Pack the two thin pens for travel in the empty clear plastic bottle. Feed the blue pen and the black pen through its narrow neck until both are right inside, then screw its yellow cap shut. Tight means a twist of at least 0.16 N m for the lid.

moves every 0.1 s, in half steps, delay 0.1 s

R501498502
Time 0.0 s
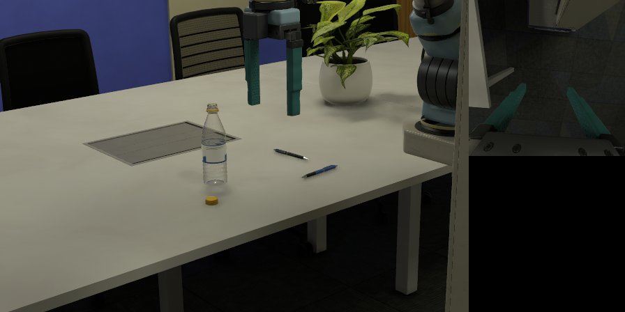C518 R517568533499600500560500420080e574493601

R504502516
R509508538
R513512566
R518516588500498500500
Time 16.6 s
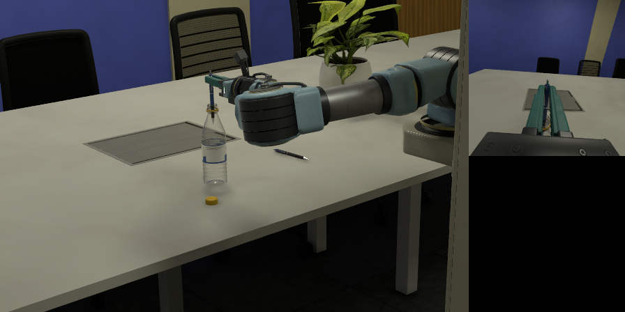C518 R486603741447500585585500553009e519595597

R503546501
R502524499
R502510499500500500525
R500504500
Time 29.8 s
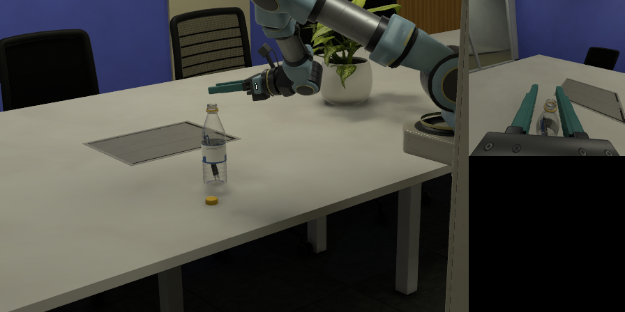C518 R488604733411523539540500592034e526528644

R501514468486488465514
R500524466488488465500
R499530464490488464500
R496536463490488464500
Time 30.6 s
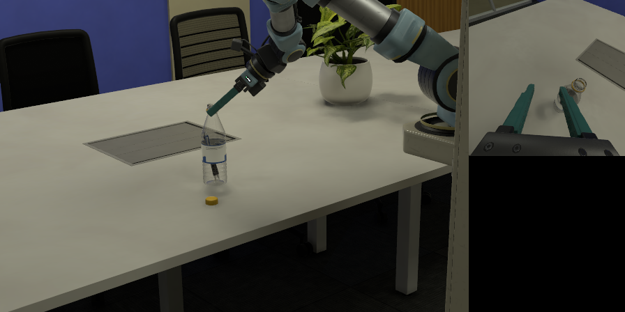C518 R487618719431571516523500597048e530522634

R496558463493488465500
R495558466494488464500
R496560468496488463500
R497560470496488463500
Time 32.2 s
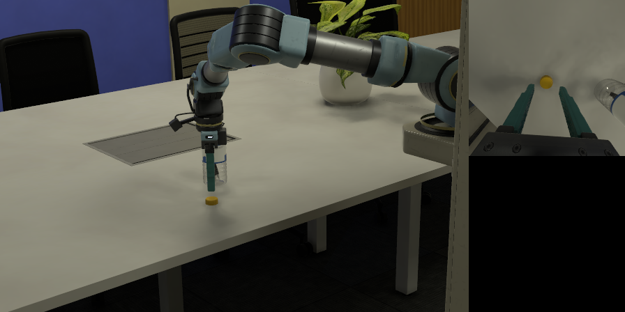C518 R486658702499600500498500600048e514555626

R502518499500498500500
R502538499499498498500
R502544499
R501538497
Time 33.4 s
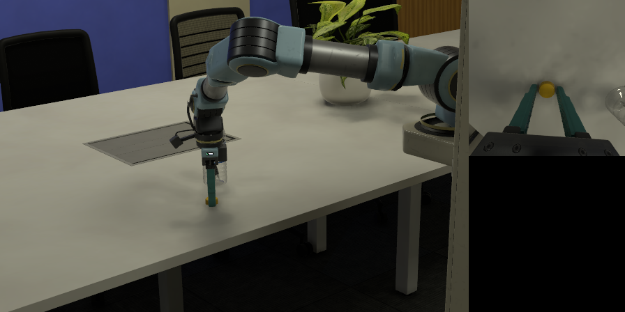C518 R486668702500600500497500600031e513561628

hold
hold
hold
hold
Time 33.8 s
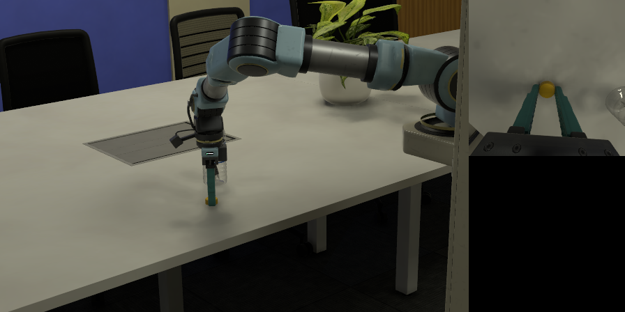C518 R486668702500600499497501600031e513561628

R503476501502498499500
R501448502503494501500
R500422509500484500500
R502404521500474500500e513450507
R502396533500468500500
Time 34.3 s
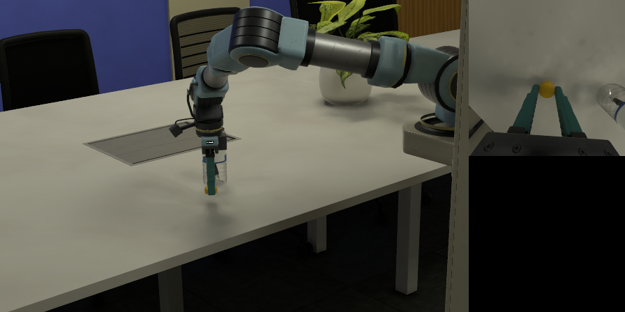C518 R486656703500600500488500599031e515552628

R500396538500468500500
R503398548499468498500
R502402554499466498500
R503406560500466500500
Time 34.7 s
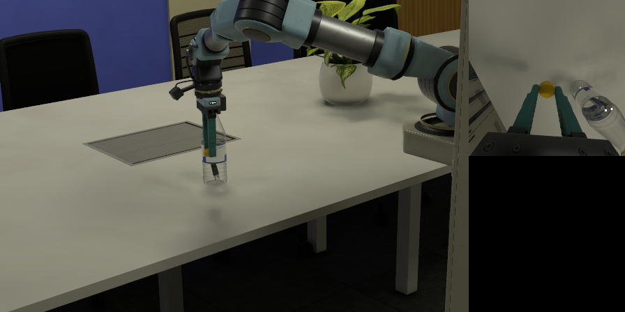C518 R486634712500600500465500594031e519541635

R503410564500464500500
R502420567500464500500
R503432569500462500500
R503450564500462500500
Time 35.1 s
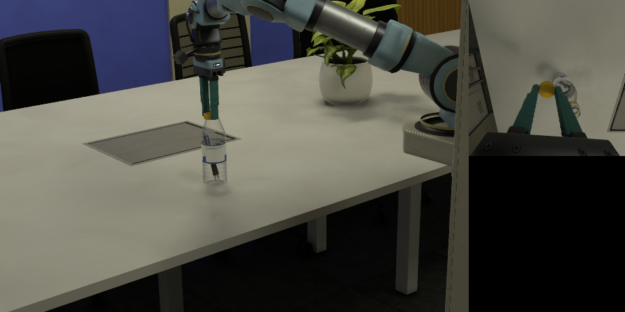C518 R487616726500600500441501581031e523535648

R503470560500466500500
R500492547500476500500
R502506538501482502500
R501508520501468502500
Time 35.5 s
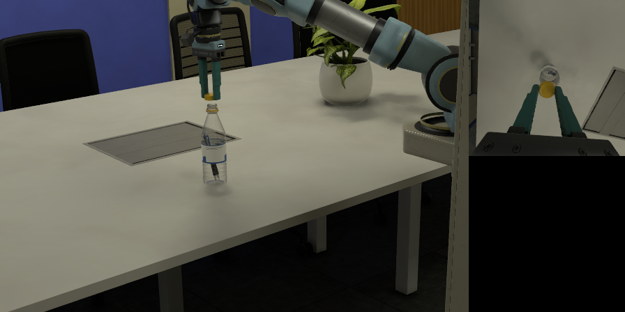C518 R487611738501600499425501566031e524536658

R501502506500452500500
R500498500500466500500
R502498499500488500500
hold
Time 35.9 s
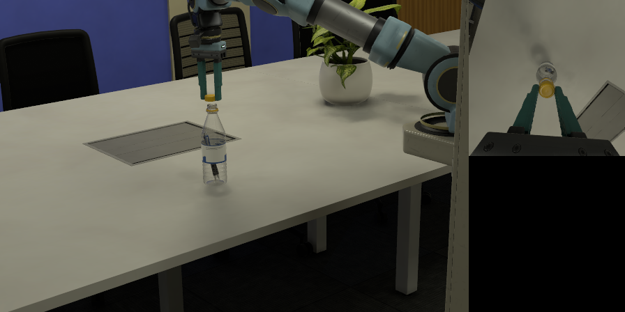C518 R487612740500600500411500545031e525535660

hold
hold
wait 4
R502500499505500497500
R502502499513500495500
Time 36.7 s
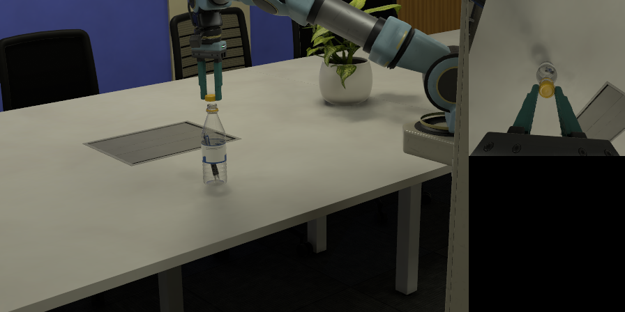C518 R487612739501600501411501545031e525535659

R501506497522500490500
R501508497526500489500
R501506497521500489500e482522449
R502504499516500491500
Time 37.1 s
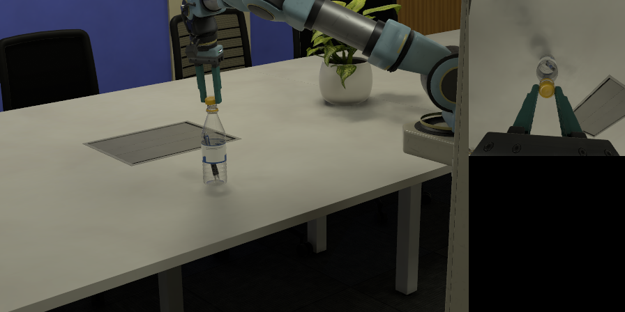C518 R487614739508598517411500545031e521538649

R504504503
R506502506500500500500
R506502506488500507500
R501504502477500512500
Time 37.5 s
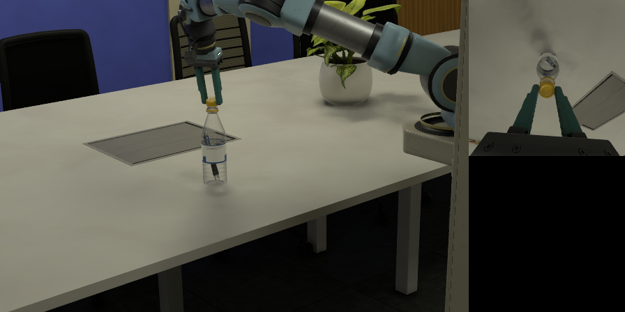C518 R488615740509598517411500545031e521539649

R503502501474500514500
R502502499475500513500
R500500500484500509500
hold
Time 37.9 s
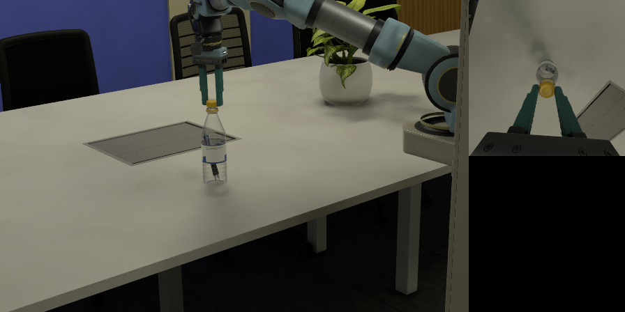C518 R488616740500600501411500545031e524536659

hold
hold
hold
R502504499
R501510497500504500500
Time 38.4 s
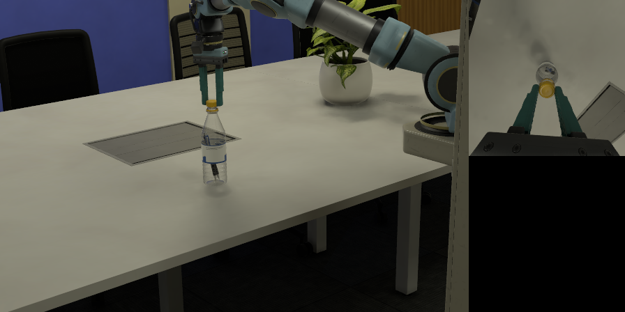C518 R488616740500600500411500545031e524537659

R501510497500526500500
R501506497500554500500
R501508497498580501500
R501508497498600501500
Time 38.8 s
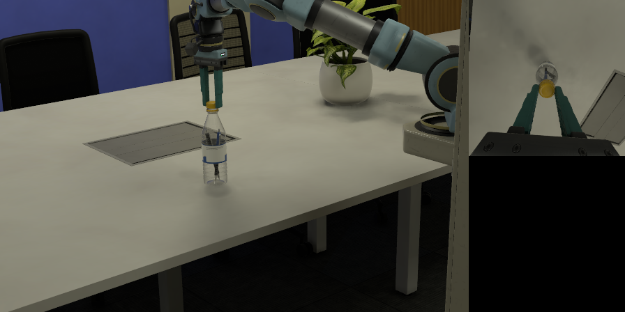C518 R488617740500600500432500574031e523539658

R501510497500608500500
R501510497500610500500
R501512497500610500500
R501512497500610500500
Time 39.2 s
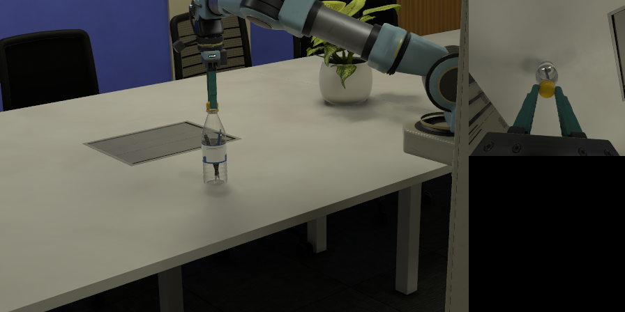C518 R488617740500600500506500600031e521543657

R501514497500610500500
R501514497500610500500e486532491
R501516497500610500500e486534491
R501516497500610500500e487530493
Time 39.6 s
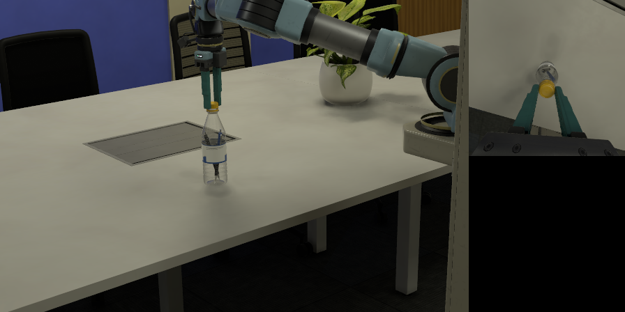C518 R487617739500600500576500565031e518548655

R502518499500610500500e490528494
R501518497500610500500e490528494
R499518498500610500500
R499520498500610500500
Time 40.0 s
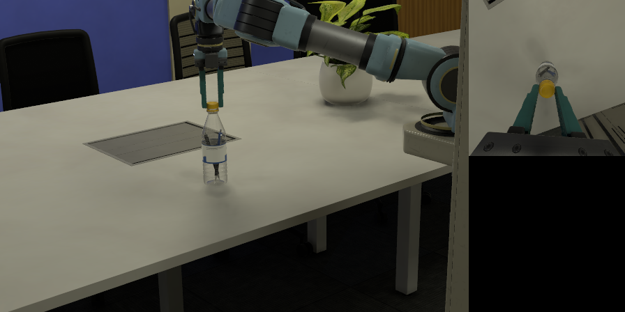C518 R487617739500600500600500490031e517552654

R502520499500610500500
R502522499499610498500
R500522500499610498500
R501524497499610498500
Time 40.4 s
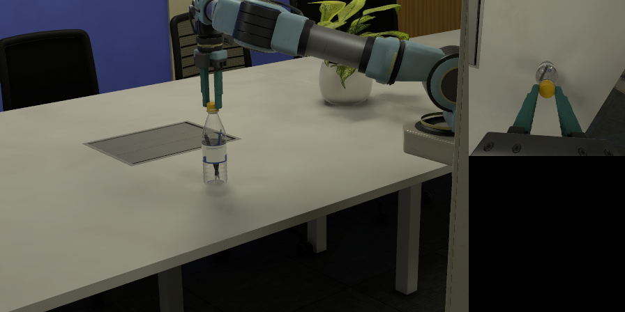C518 R487617740500600500562500421031e516555654

R501524497500610500500
R502524499499608498500
R502524499499602498500e493530499
R502524499499594498500e494530497
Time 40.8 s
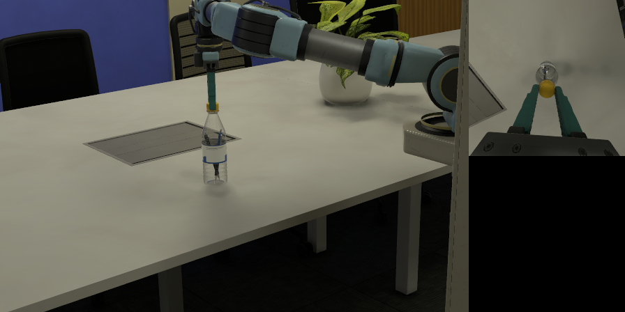C518 R487617740499600500489500401031e515558654

R501524497499582498500e494528497
R502524499499568498500
R501524497499552498500
R502524499500538500500
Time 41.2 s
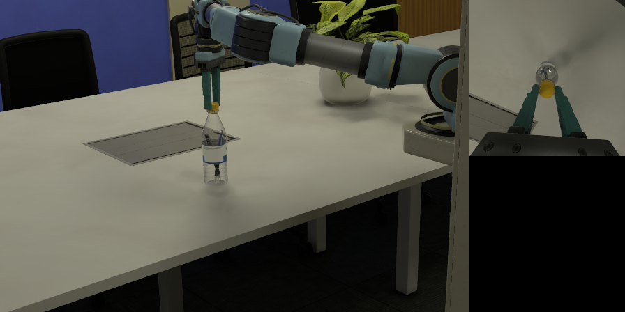C518 R487617740500600500443500418031e515560654

R502524499500522500500
R500524500499510498500
hold
R501524497
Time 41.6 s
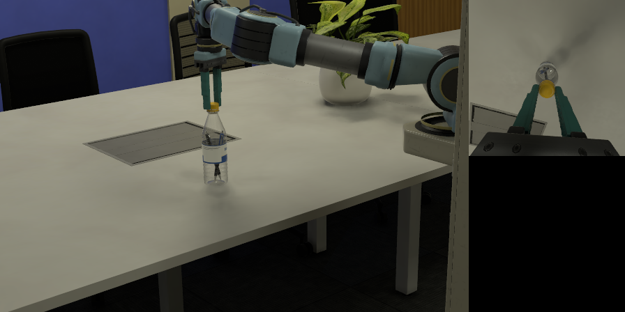C518 R487617740500600500435500424031e515561655

R501522497
R501512497
R502504499500500500521
R502502499
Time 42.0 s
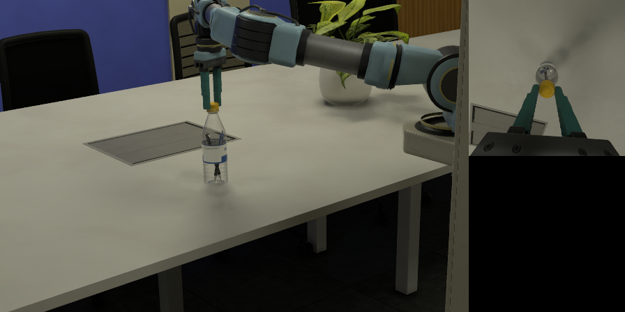C518 R487617740500600500435500424031e515560654

hold
R502498499
hold
hold
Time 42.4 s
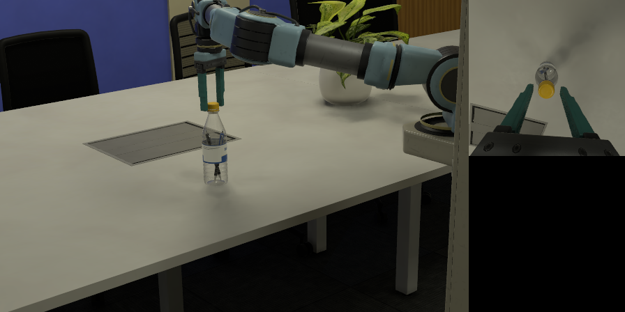C518 R487617740500600500435500424052e515561654

R500496500500500500528
R500482500
R502466499
R502446499
R500432500
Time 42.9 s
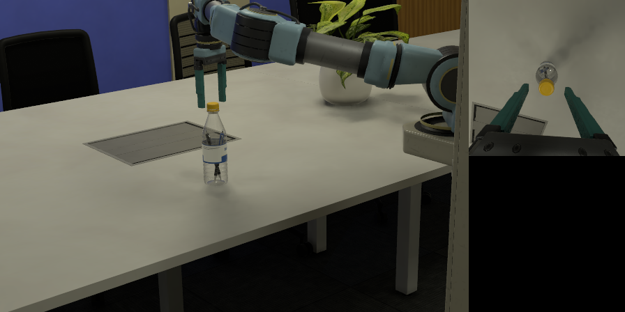C518 R487613740500600500435500424078e515557654

R500428500
R502430499
R502446499
R503464501
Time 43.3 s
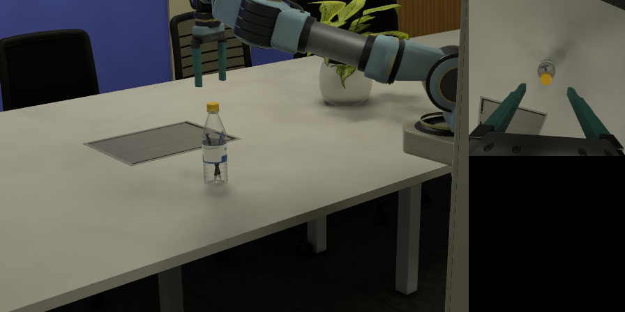C518 R487598740500600500435500424080e518550656

R500482500
hold
hold
hold
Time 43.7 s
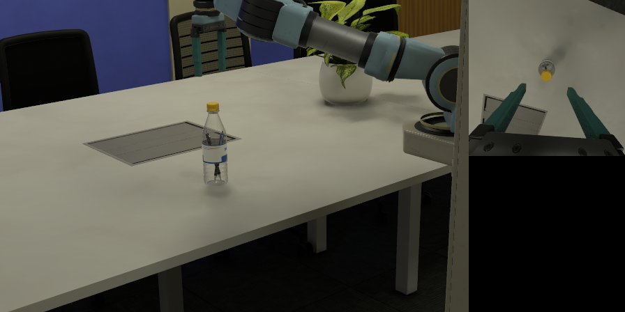C518 R487595740500600500435500424080e518549657

R502498499
hold
hold
hold
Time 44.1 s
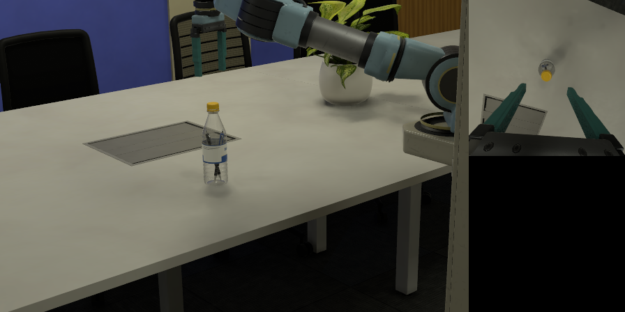C518 R487595740500600500435500424080e518549657

hold
hold
hold
hold
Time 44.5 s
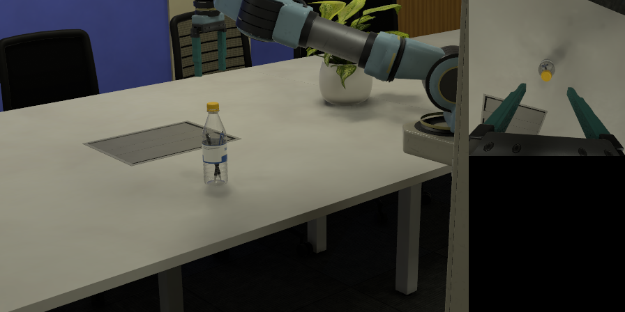C518 R487595740500600500435500424080e518549657

done
